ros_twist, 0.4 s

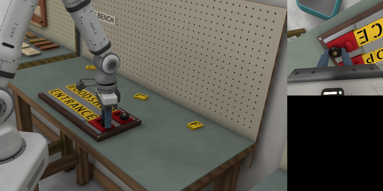R 290 -280 48, 0 0 -100, 90 43 0, 34. Base. Camera -721 -470 651, 90 6 -43, 9 -99 6

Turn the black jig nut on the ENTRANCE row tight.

twist: {linear: {x: 0.001, y: 0.000, z: 0.000}, angular: {x: 0.01, y: 0.00, z: -1.37}}
gripper: {position: 0.026}
cmd_vel: {linear: {x: 0.000, y: 0.000}, angular: {z: 0.000}}
